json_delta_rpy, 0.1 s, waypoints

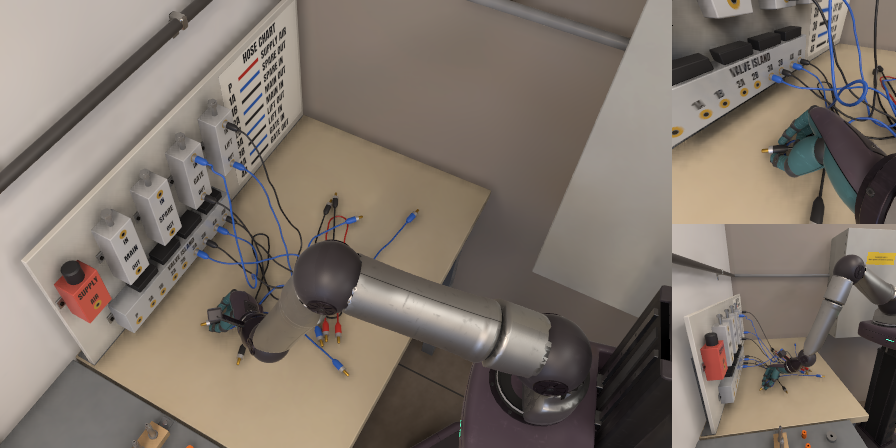R 671 -88 13, 62 11 -78, 17 -98 0, 8, tips 18 29 125, 16 60 125, 7 44 69, -10 41 61, -22 40 56. Base. Camera 245 507 1280, 16 -57 -80, -96 -27 0

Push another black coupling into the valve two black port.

{"arm": {"position": {"x": -2.0, "y": 0.0, "z": -3.5}, "rotation": {"roll": 0.1, "pitch": 0.3, "yaw": 0.0}, "grip": 0.10, "thumb": {"thumb_x": -0.1, "thumb_y": 0.4, "thumb_z": 0.1}, "index": {"index_x": -1.5, "index_y": 5.4, "index_z": 1.0}, "middle": {"middle_x": 0.0, "middle_y": 0.0, "middle_z": -0.7}, "little": {"little_x": 0.3, "little_y": 1.0, "little_z": -1.6}}, "base": {"forward": 0.4, "left": -0.1, "turn_left": 0.0}}
